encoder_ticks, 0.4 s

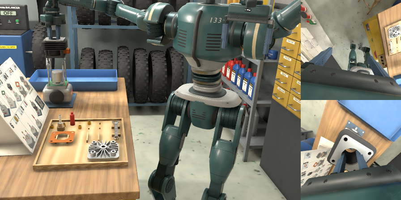R joints 69 111 -62 71 -85 100 -120, 182 -723 322, 0 1 -100, -99 15 0, 32. L joints -16 135 42 114 -44 87 -134, 346 232 440, 0 0 -100, 0 -100 0, 110. Torso joints 458. Base. Camera 1278 451 617, -81 -46 -36, -51 86 3
2836,3316,1340,2855,1077,3191,687,32,1867,3582,2522,3347,1550,3039,523,110,458,0,0,2048

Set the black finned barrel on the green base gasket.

2837,3321,1337,2865,1080,3189,694,37,1869,3579,2520,3349,1548,3039,522,110,459,0,0,2048
